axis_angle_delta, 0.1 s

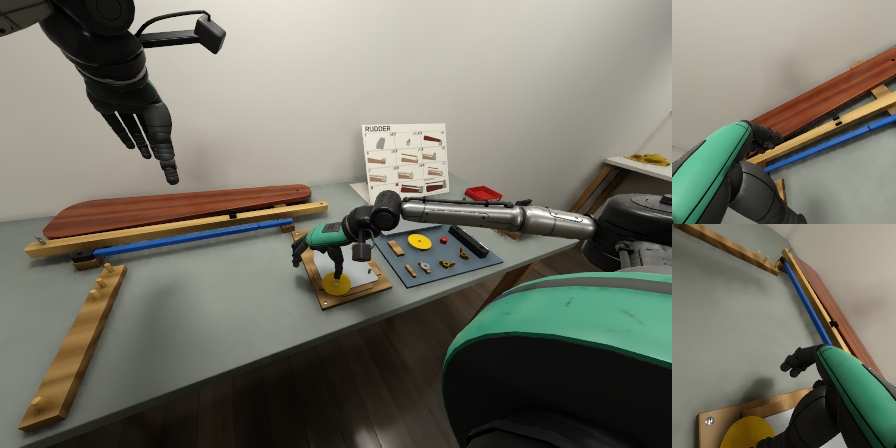R 442 -249 54, 8 5 -99, 78 61 10, 84, tips 15 -3 124, 24 96 125, 6 97 125, -10 40 66, -21 39 59. L 575 -38 292, 0 0 -100, -100 0 0, 96, tips 15 12 123, 21 -106 124, 4 -106 125, -13 -107 122, -28 -104 102. Base. Head -35 30. Camera 133 -52 446, 64 -50 -58, -57 -82 8

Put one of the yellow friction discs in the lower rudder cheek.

right position: 0.0 0.0 -1.3; rotation: 0.67 -0.44 -0.60 0.2; gripper: 8.4; thumb: 0.0 -0.1 0.0; index: 0.0 0.0 0.0; ring: 0.0 0.0 -0.1; little: 0.0 0.0 0.0
